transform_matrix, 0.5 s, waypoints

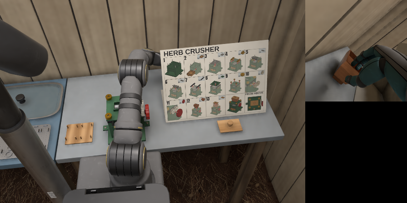R 611 -250 63, 8 -45 -89, 19 -87 45, 26, tips 12 20 105, 18 58 105, 3 59 105. Base. Camera -373 -85 956, 66 0 -75, -6 -100 -5
matrix: 0.978 0.195 0.080 0.611 0.210 -0.870 -0.446 -0.250 -0.017 0.453 -0.892 0.063; gripper: 0.026; thumb: 0.012 0.020 0.105; index: 0.018 0.058 0.105; middle: 0.003 0.059 0.105
base: 0.000 0.000 0.000

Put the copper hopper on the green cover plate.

matrix: 0.977 0.196 0.081 0.612 0.211 -0.870 -0.446 -0.251 -0.016 0.453 -0.892 0.061; gripper: 0.014; thumb: 0.012 0.026 0.105; index: 0.017 0.053 0.105; middle: 0.003 0.054 0.105
